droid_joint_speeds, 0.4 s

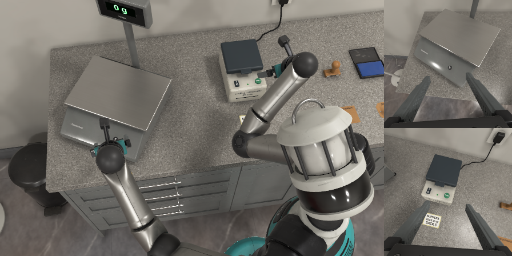R joints 54 -12 54 133 -43 -115 129, 340 -417 229, 45 -32 -83, -57 -82 0, 80. L joints 54 14 -23 79 -140 86 -10, 604 82 202, 51 -36 -78, -57 -82 0, 80. Torso joints 366. Camera 93 346 1250, 29 -38 -88, -80 -60 -1

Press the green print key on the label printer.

done
